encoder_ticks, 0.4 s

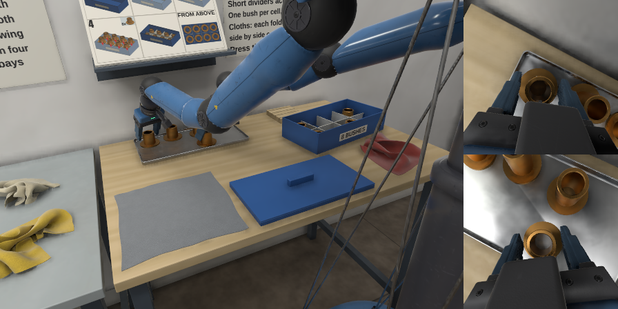R joints -42 62 19 -1 -51 2, 645 286 45, 38 32 -87, 65 -76 0, 62. L joints 23 43 56 1 -69 -2, 733 485 47, 47 17 -87, 35 -94 0, 60. Torso joints 651. Base. Camera -380 523 500, 84 -28 -47, -34 -94 -5
1572,2754,2259,2037,1468,2065,62,2307,2539,2687,2063,1259,2020,60,651,0,0,2048

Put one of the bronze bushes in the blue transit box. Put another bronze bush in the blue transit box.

1572,2749,2271,2038,1462,2065,4,2307,2539,2689,2063,1256,2020,5,651,0,0,2048
